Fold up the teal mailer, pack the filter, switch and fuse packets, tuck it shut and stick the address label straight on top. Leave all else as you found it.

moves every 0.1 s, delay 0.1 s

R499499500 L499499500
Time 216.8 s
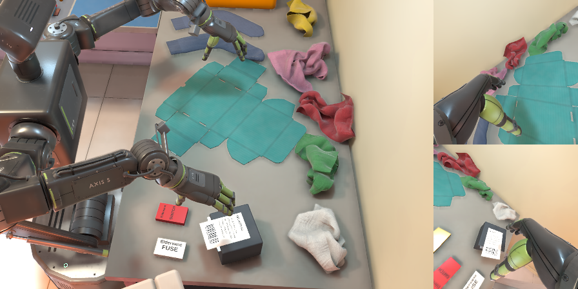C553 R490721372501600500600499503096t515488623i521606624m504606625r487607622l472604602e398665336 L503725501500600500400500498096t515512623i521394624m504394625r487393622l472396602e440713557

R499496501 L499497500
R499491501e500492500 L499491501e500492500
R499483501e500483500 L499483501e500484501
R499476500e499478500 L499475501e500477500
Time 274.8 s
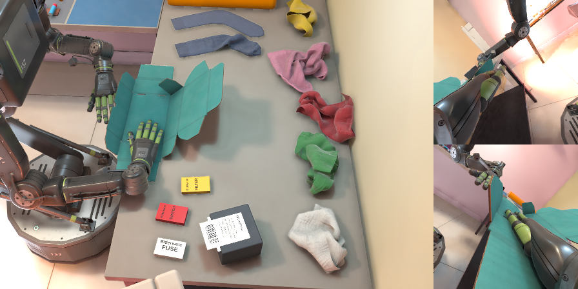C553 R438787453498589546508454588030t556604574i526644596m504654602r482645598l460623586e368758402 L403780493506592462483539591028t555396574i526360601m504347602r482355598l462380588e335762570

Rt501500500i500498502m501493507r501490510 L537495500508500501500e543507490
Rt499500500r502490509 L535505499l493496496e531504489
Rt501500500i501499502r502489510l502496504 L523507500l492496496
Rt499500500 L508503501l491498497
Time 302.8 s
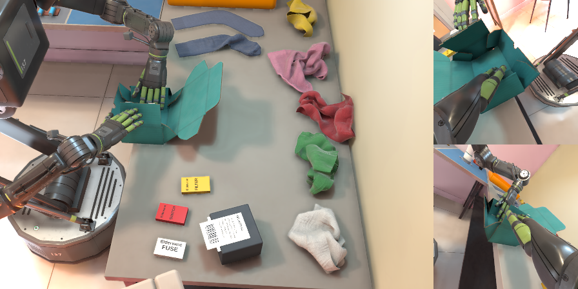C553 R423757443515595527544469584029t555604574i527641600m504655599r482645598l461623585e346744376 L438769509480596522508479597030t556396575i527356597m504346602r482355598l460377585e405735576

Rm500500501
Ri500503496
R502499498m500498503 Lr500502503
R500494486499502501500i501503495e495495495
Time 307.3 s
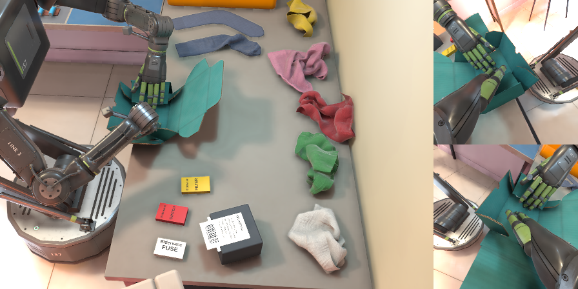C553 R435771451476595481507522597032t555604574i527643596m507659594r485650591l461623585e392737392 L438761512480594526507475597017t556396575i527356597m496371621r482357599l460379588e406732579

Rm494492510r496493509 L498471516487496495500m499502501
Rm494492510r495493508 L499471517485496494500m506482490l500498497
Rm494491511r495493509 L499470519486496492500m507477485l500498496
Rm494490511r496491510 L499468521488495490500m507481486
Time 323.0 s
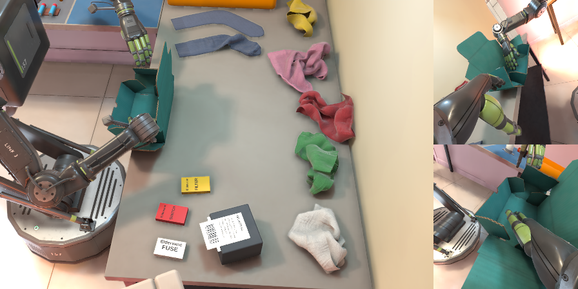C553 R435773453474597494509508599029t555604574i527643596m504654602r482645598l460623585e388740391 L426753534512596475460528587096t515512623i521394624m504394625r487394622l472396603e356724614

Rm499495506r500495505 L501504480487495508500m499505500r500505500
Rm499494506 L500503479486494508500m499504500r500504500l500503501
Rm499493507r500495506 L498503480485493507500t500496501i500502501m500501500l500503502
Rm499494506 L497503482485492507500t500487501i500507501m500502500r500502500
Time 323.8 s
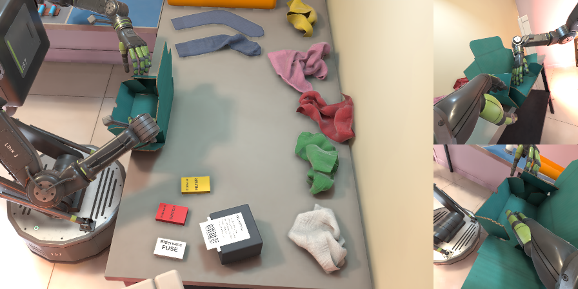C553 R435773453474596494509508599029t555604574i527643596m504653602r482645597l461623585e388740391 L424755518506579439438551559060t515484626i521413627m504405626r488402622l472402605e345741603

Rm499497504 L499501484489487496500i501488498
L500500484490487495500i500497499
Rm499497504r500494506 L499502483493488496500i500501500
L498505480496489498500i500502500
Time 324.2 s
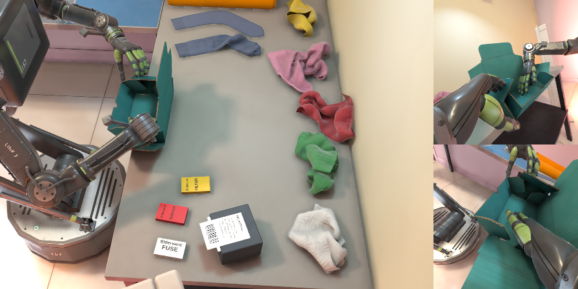C553 R435773453474596494508508599029t555604574i527643596m504654601r482645597l460623585e388740391 L424755512521568430433562540087t515503624i521400625m504403626r488402622l472402605e336747596

Rr500494507 L498504484499493500500
Rr500493507 L500502492500497500500i500501500
hold
Rr500494507
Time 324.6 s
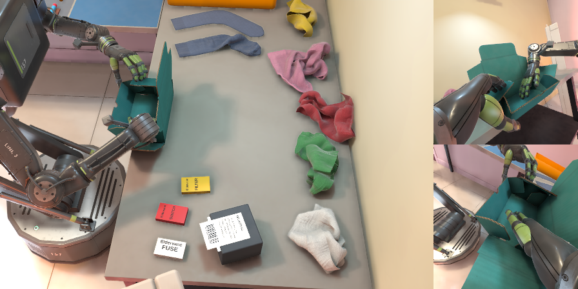C553 R435773453474596494508508599029t555604574i527643596m504654602r482645597l461623585e388740391 L424756506530565431430565530086t515504624i521403625m504402625r488402622l472402605e330752586

Rr500493507 L501500499
Rm499497503r500494507 L504498495502501502500
L509496488504501503500
L514494486506503504500m500501499
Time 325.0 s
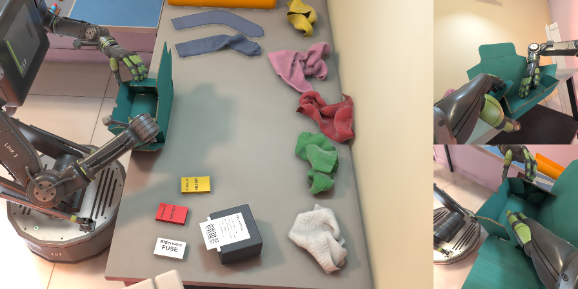C553 R435773453474596494509508599029t555604574i527643596m504654602r482645597l460623585e388740391 L424756505529567432429563532086t515504624i521403625m504402625r488402622l472402605e332756582

Rm499497504 L518494489507507505500
L520494491510510505500
Rm499496504 L519495491512511503500
Rm499498502 L513496493509508501500t500498501m500500501
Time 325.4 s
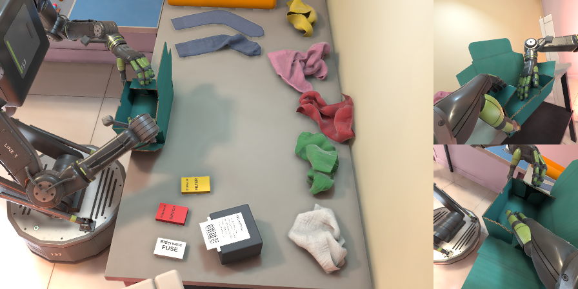C553 R435773453474596494509508599029t555604574i527643596m504654602r482645598l461623585e388740391 L430754501519575437429555544087t515505624i521403625m504403624r488402622l472402605e346758581

Rm499498502 L506498497504504501500t499497501
Rm499496503 Lt499496501
Lt499496501
Rr500494506 Lt499496501
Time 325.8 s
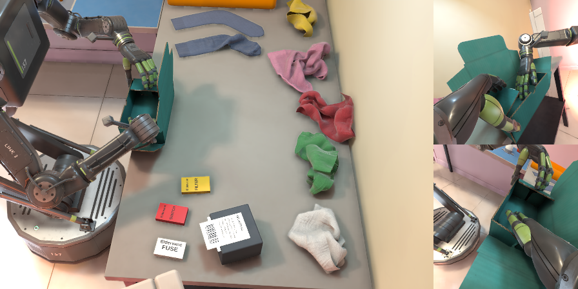C553 R435773453474597495509508599029t555604574i527643596m504654602r482645598l461623585e388740391 L433753500513580442432550554088t516506624i521403625m504403625r488402622l472402605e356758583

Rm499498503 L502501499503499500500t499496501
Rm499499502 L504504499506498501500
Rm499498503 L505505498509497502500t498496500
Rm499496505 L504505497511495502500
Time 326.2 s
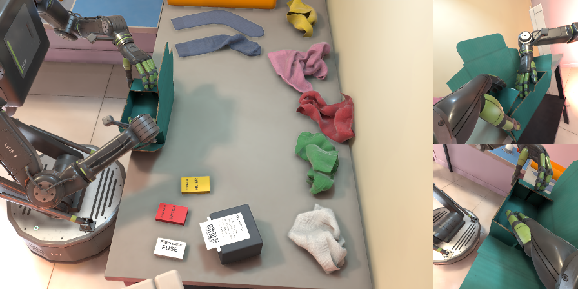C553 R435773453474596495509508599029t555604574i527643596m504654601r482645597l461623585e388740391 L433754500513583445431547555086t516504625i521403625m504403625r488402622l472402605e357758582

L504504497512494502500
L504504497512495503500t497498500
L504504497512495504500
L504504498512495505500
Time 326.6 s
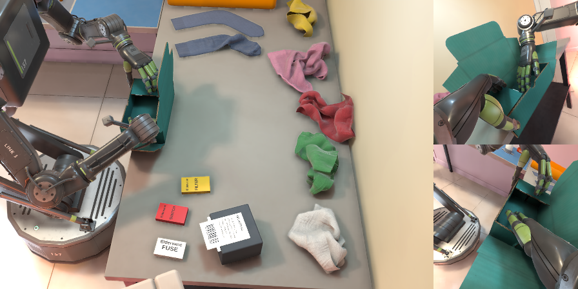C553 R435773453474596495509508599029t555604574i527643596m504654602r482645597l461623585e388740391 L435756499513591461426535557085t516503624i521403625m504403625r488402622l472402605e363760577

L504504498512495505500t496498500
Rm500496504 L504505498512495505500
Rr500494506 L504505498512496506500
L504505499513497506500t497498500
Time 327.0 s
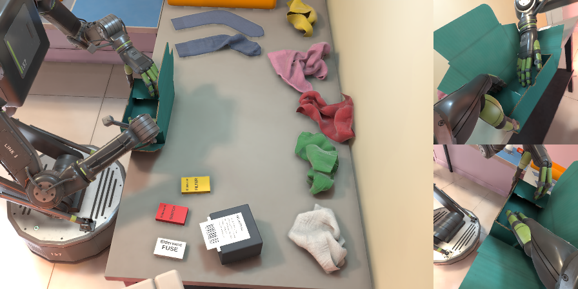C553 R435773453474596495509508599029t555604574i527643596m504654602r482645597l461623585e388740391 L435758499509597478419520556085t515503624i521403625m504403625r488402621l472402605e372760571

L504506499513497507500
Rm500496505 L504507499512497507500t498499501r498501500
L503505499509498506500r498501501
Rr500494507
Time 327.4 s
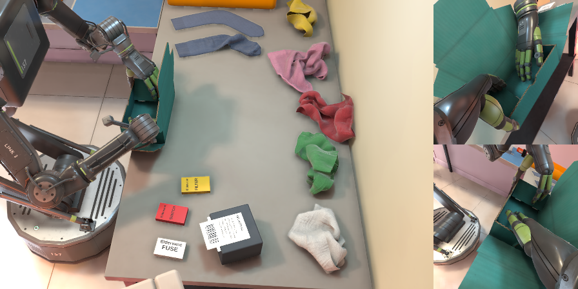C553 R435773453474596495509508599029t555604574i527643596m504654601r482645597l461623585e388740391 L436760499501600498416502554087t514505624i521403625m504403625r488401621l472402605e384758564

Rm500495505 Lt499495501r498502501
L501503500501500501500t501497501i500502501r499507500l500502501
Lt502492502i500505501m500502500r499508500l500505502
Rr501494506 Lt502486502i500508501m500503500r500508500
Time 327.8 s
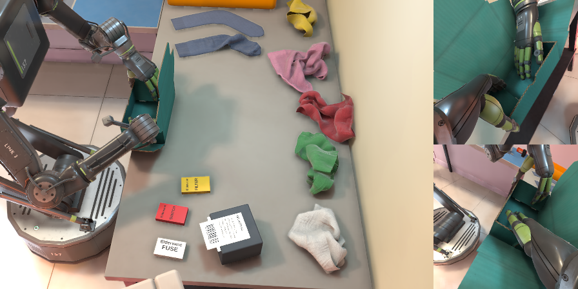C553 R435773453474596495509508599029t555604574i527643596m504653602r482645597l461623585e388740391 L436760499500600500415500553088t513506624i521403625m504403625r488401621l472402606e384758563

Lt502479503i499509501m500505500
Rm501495505 L501502501t501480502l500502501
L500502501499499500500t501487501i500501500m500501500r499503501l500501501
L498503501t501500500i500491500m500493500r499497501l500498499
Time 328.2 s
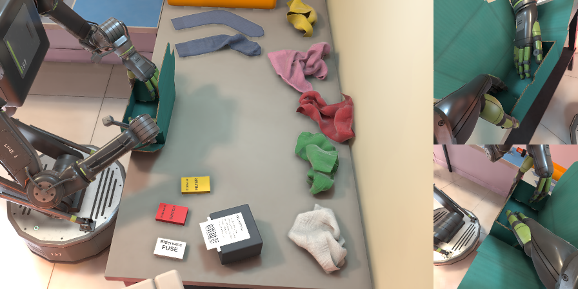C553 R435773453474596495510508599029t555604574i527643596m504653601r482645597l461623585e388740391 L436760499500600500416500554073t515499626i520413627m504408625r488404621l472405607e384758564

Rm501495506 L497504501499498499500t500512498i501485499m500488500r499492501l500495498
Rm501494506 L495504502498498499500t500516497i500484497m500488500l499491495
Rm501495506 L495503502498498498500r499494500l499491495
L495503502499498498500r499494499l499492496
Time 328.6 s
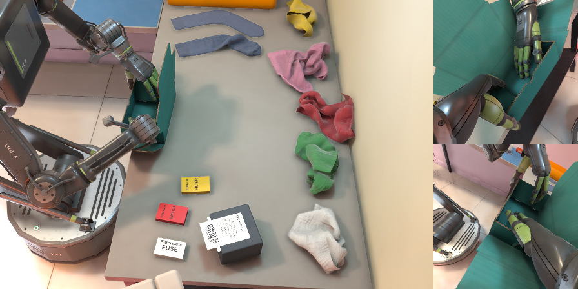C553 R435773453474596495510508599029t555604574i527643596m504653602r482645597l461623585e388740391 L435761499502600498414503552094t515507625i521399626m504397626r488397622l473402605e381759565

Rr501494507 L497503504499503499500l498494496
L500502507499511500500l499497498
L503501509500517501500r498500501
Rr502494506 L505501509500519501500r498501501l500501501
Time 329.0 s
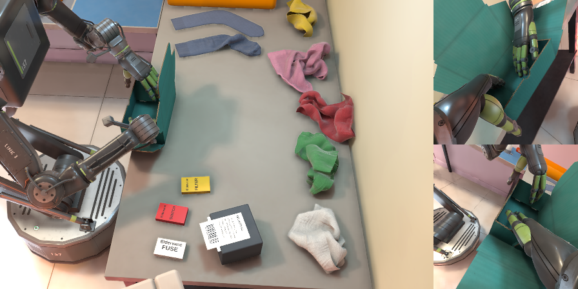C553 R435773452474596495510508599029t555604574i527643596m504654602r482645598l461623585e388740391 L434762501505600496420506559096t515512623i521394624m504394626r488390621l472394601e379758571

Rr501495505 L506501509500519501500
Rm501495506 L506501508500519501500r499503501
Rr501494506 L505501506500514501500
Rm501495505 Lr499503501
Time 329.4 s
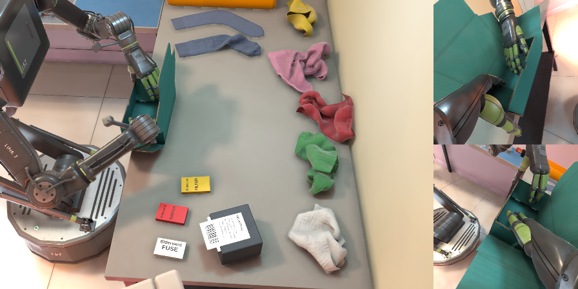C553 R435773453474596495510508599029t555604574i527643596m504654602r482645597l461623585e388740391 L436762505503600495437506577096t515512623i521394624m504394626r487390621l472395602e381754577

Rm501494506 Lr499503501
L500500500r499504501
Rm501495505 Lt500499501i500502501m500501500l500501501
L501500501500503500500t500488502i500517502m500512500r500502500l500509505
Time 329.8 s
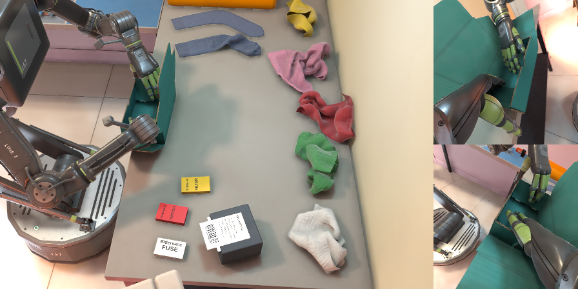C553 R435773453474596495510508599029t555604574i527643596m504653602r482645597l461623585e388740391 L436762505503600495441506581096t515512623i521394624m504394626r487392621l472395602e381753579

L502500503501509500500i500516501
L504500504501512501500t500487501i500511500m500511500l500510504
L505501504501513501500i500509499m500496500l500498499
L505501503500513501500i500511500
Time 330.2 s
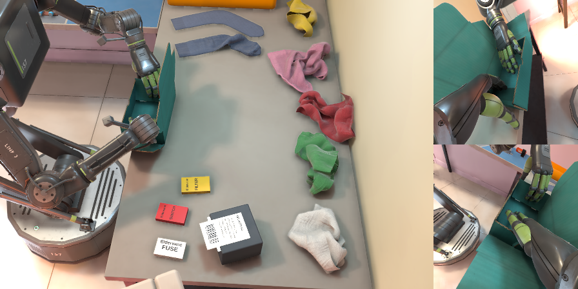C553 R435773453474596495510508599029t555604574i527643596m505653602r482645597l461623585e388740391 L437762506502600495453505588078t515500625i521411626m504404626r487393621l472404607e383751580

L504501502500513500500i500511500
L505500501501513500500t500498498i500499500
L505500501501514501500t500493499
Rr501495506 L505500501500514501500t500490500
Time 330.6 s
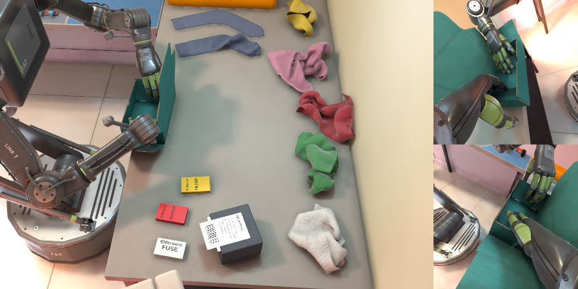C553 R435773453474596495510508599029t555604574i527643596m505653602r483645597l461623585e388740391 L439762507501600496473505596073t515493625i521413625m504398626r487393621l472400605e388747581

L504500500500513500500t500490500
L504500499501513500500t500499500i500503500m500501500r500501500e510497493
L504500499501513500500t500498500i500505500m500502500r500502501
L504500499501513500500t500498499i500507500m500504500
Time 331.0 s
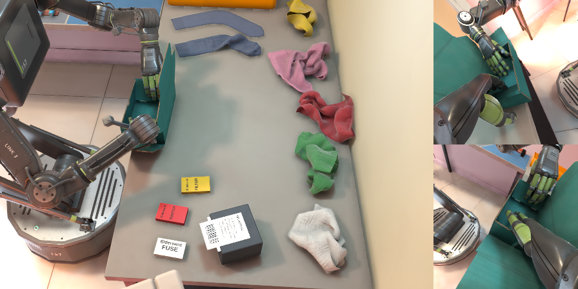C553 R435773452474596495510508599029t555604574i527643596m505653602r483645598l461623585e388740391 L441762507500600496491504599066t515486625i521413625m504398625r487394621l472400605e391746580

Rm500495506 L503500499501513500500r500501500
L502500498500510500500t500497500i500506500m500503500
Rr501495505 L501500497t500497500i500507500m500503500
L500500497t500497500m500503500r500501500
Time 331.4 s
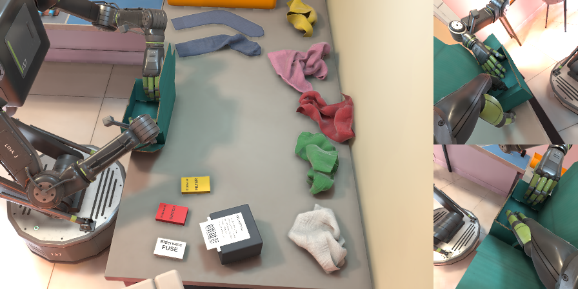C553 R435773452474596495510508599029t555604574i527643596m505654602r483645598l461623585e388740391 L442762506499600496507504600058t516483624i521417625m504403625r487395622l472400605e396744577

Rm500495505r500495505 L499499497t500497500i500506500m500503500
L499499497t500497500i500506500
L500499497t500497500m500502500
L500500497i500505500m500502500
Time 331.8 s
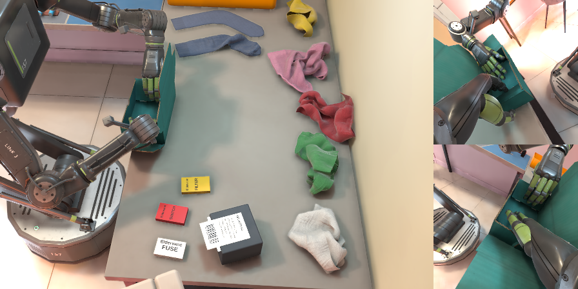C553 R435773453474596495510508599029t555604574i527643596m505653602r482645597l461623585e388740391 L442762505499600496507504600051t516479624i521421625m504405625r487396622l472400605e396744576

L500500497t500498500m500502500
Lt500498500i500504500m500502500
Lt500497500i500504500m500503500
hold
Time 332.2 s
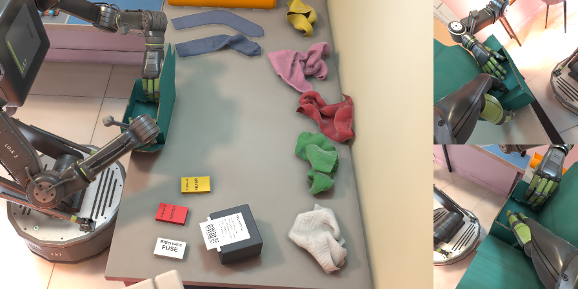C553 R435773453474596495510508599029t555604574i527643596m505653602r482645597l461623585e388740391 L442762504499600496506504600046t516477624i521424625m504408625r487396622l472400605e397744576

Lt500498499i500504499m500502499
Rm500495506 Lt500498499i500505499m500502500
Rr500495506 L500501497502501500500t500498499
L501503493504501500500
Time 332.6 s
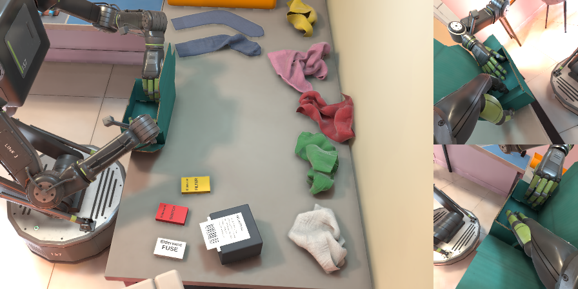C553 R435773452474596495510508599029t555604574i527643596m504654602r482645597l461623585e388740391 L442762504499600497507503600042t516476623i521426625m504411625r487396622l472400605e397744575

Rm500495505 L502504493504501500500t500497500
Rm500496504 L501505497t500493499i500501500m500501500r500501500
Rm500496505 L501505500t500489498
Rm500495505 L500505501t500488498i500501500m500501500r500501500
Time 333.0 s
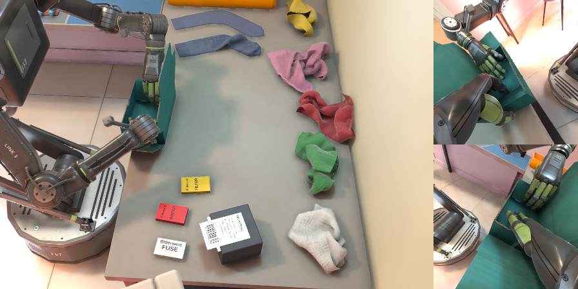C553 R435773452474596495510508599029t555604574i527643596m504653602r482645598l461623585e388740391 L443764503499600501508499600044t516478624i521428625m504412625r487397622l472400605e399744574

Rm500496505 L500505501i500503500m500501500r500501500l500501500
Rm500494506r501495505 L500504501t500489498i500504500m500502500r500502500
Rm500496504 L500504501t500489498i500505500m500502500l500499499
Rr500496504 L499504501t500488497i500506499m500503499r500502500l500512505
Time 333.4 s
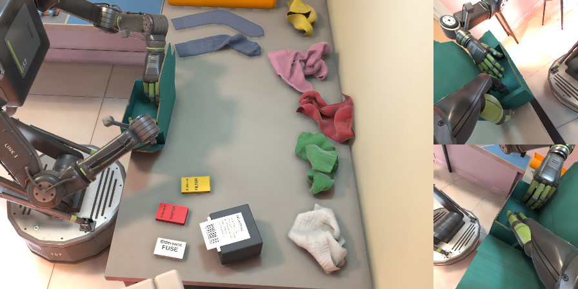C553 R435773453474596495510508599029t555604574i527643596m504653602r482645598l461623585e388740391 L443765504500600501508499600037t516473623i521430625m504414625r487399622l472401604e398744574

Rm499495504r500495505 L499504501t500488497i500506499m500503499r500502500l500513505
L500504501t501487497i500506499m500503500r500502500
L500503501t502487497i500506499m500503500r500503500l500503501
Rm500494506 L499501501t501487497i499507499m500503500l500501500
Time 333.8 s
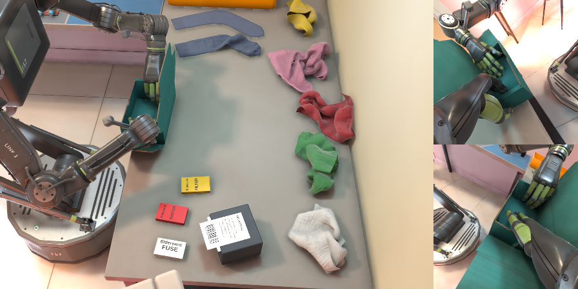C553 R435773453474596495510508599029t555604574i527643596m504653601r482645597l461623585e388740391 L443766505500600500508500600029t516469622i521432625m504417625r488401622l472413609e397744575

Rr501495505 L499500501t501486496i499510498m500503500r500503500
L500500501t502485496i499512498m500503500r500503500
L500499501t502485495i500514496m500503499r500503500
Rr501494506 L500498500t502484495i500515496m500503500r500503500l500501500
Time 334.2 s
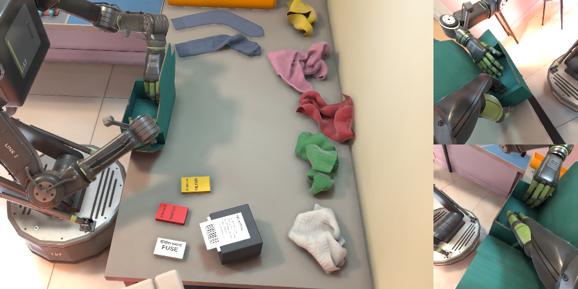C553 R435773453474596495510508599029t555604574i527643596m504653601r482645597l461623585e388740391 L443766505499600500508500600026t515467623i521431626m504421625r488404622l472414609e397744575

Rm500494507r501494507 Lt502483494i500517496m500503500r500504500
L499497499t502482494i499516496r500504500
Rm499494507 L499496499t502480492i499518495m500503499r500504500l500501500
Rm499495506r500495506 Lt503478491i499519494m500503499r500504500
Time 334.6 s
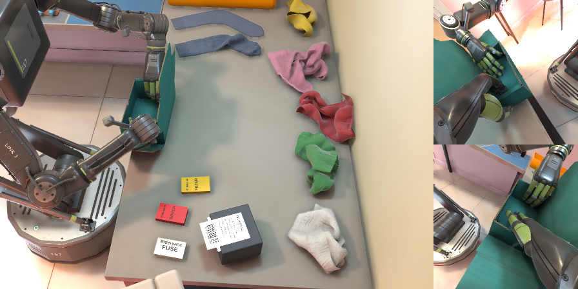C553 R435773453474596495510508599029t555604574i527643596m505653602r483645598l461623585e388740391 L443765506499600500508500600023t516466623i521432626m504424624r488409622l473415609e397744576

Lt503477491i499520494r500504500
Rm499496505 Lt503476490m500502500r500504500l500501500
Rr500496505 Lt503475489i499521493m500502500r500505500
Rr500496504 Lt503474489i499522493m500502500r500505500
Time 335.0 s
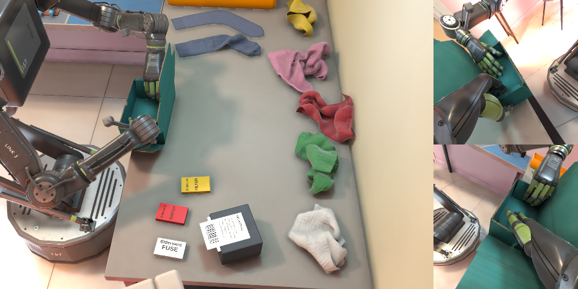C553 R435773452474596495510507599029t555604574i527643596m505653602r483645598l461623585e388740391 L443765506499600500508500600021t516465623i521432626m505427624r488414622l473416609e397744576

Rm498496504 L500498499t503473488m500502500r500505500l500501500
Rm498497504 Lt504471487i499522492m500502499r500505500
Rm498497504r499496504 Lt504470486i499521492m500503499r500505500
L499496498t504471486i499520493r500505499l500501500
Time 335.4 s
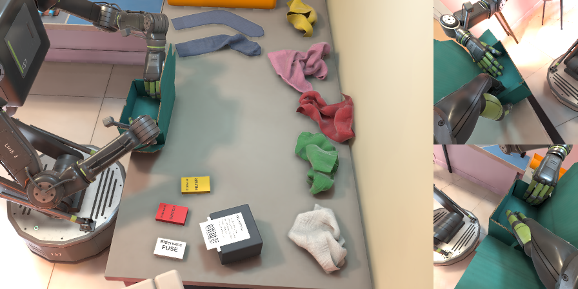C553 R435773452474596496510507599029t555604574i527643596m505653603r484644599l461623585e388740391 L443765506499600501508499600012t516461622i520440624m505430623r488420622l473417609e397744576

Rr498497503 Lt503472486i500516494m500503500r500505499
Rm498496504r498497502 Li500517493r500505500
Rm497497503r498497502 Lt504471485i500518493m500503500l500501500
Rm497497502r497497501 Lr500504500
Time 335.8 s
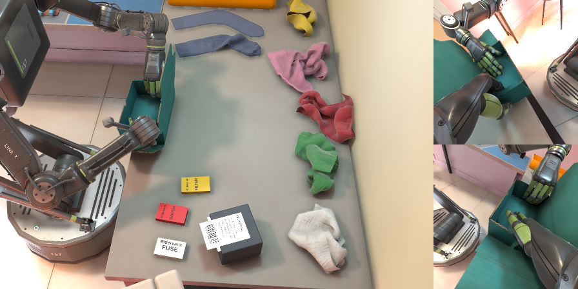C553 R435773452474596496510506599029t555604574i527643596m505653604r484644599l461623585e387740390 L443765506499600501508499600008t516460622i520441624m505433623r488427621l473418609e397744576

Rr497498500 Li500519493r500504499
Rm497497502r497499499 Li500520492r500504499
Rr498497501 Lt503471485i500521491m500501500r500503500l500501500
Rm498496504r498498501 Lm500502500r500502500
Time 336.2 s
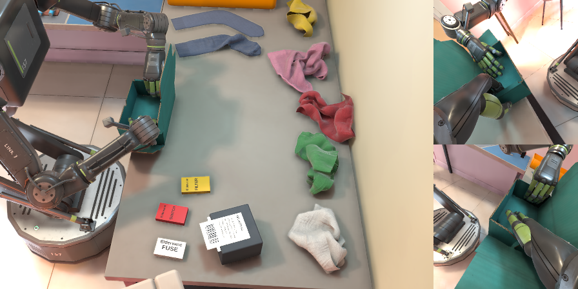C553 R435773452474596496510507599029t555604574i527643596m504653601r482645596l461623585e387740391 L443765506499600501508499600006t515459623i519441625m505435623r488431620l473419609e397744576

Rm498497503 Lt505470484r500502500
Rm498497503r498499501 L500499498502500499500
Rm498498503r499498502 L500501498505500499500t506470484i504521491r500502500l500501500
Rr499498503 L500502498506500499500
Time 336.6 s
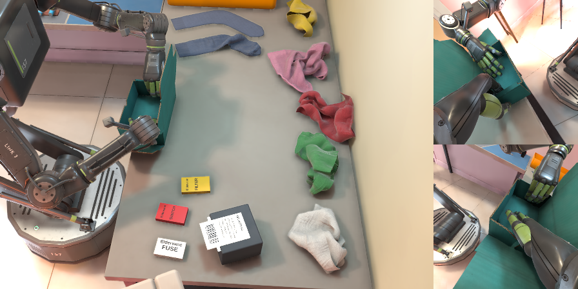C553 R435773452473596495510508599029t555604574i527643596m504654601r481644595l461623585e387740391 L443765506500600503508497600006t513459623i516441625m504435623r488434620l473420609e397744576

Rm499498503 L500503498506500500500
Rm499495505 L499505499507500500500r500502500l500501500
Rm499495506r500497504 L499507499507500500500
L499507500505500500500
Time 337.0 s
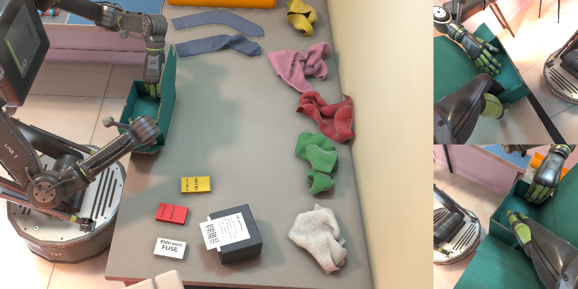C553 R435773452474596495510508599030t555604574i527643596m503654600r481645596l461623585e388740391 L443766506501599511507489599006t514459623i518441625m505436623r488436620l473421609e400742574

Rm500495506r500497504 Lt504470485r500502500l500501500
Rm500495506r500497504
Rr500497505
Lt504470484r500502500l500501500
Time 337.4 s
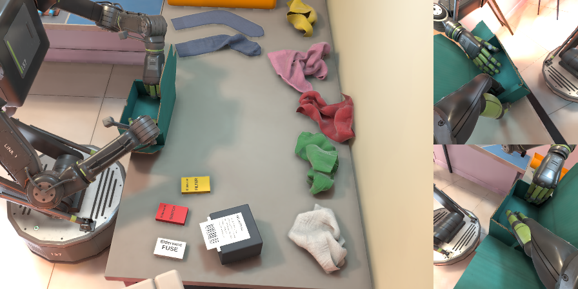C553 R435773452473596495510508599030t555604574i527643596m504654601r482645596l461623585e388740391 L443766506501599513507487599006t514459623i518441625m505436623r488438620l473422609e400742574

Rm500494506
Rm500495506r500497504
R497505502m500495506 L499505500r500502499l500501500
R497498506r500497503 L500503500
R497484507496499503500m500494506r500496505 L500503500
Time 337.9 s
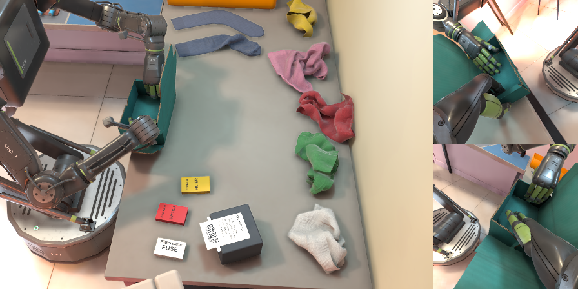C553 R435773452473596495510508599029t555604574i527643596m504653602r482645597l461623585e388740391 L443766506501599513507487599006t514459623i518441625m505436623r488438621l473423609e400742574

R498466502497499501500m500496503 L499503500500500500500
R499458491501501496500m500501498r500500499
R498464481506503490500m500505495
R497472474509503487500m500505495r500500499
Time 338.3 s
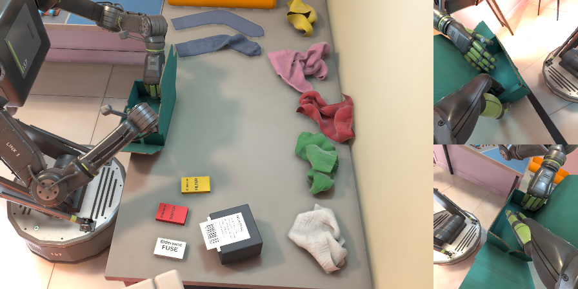C553 R435761452474596494510508599027t555604574i527643596m504648607r482642602l461623585e390736390 L443765506501599513507487599006t514459623i518441625m505436623r488438620l473423609e400742574

R498474471510503486500r500504495
R498474469509503488500
R497473466507502490500e475492477
R496472462505501493500e479489479
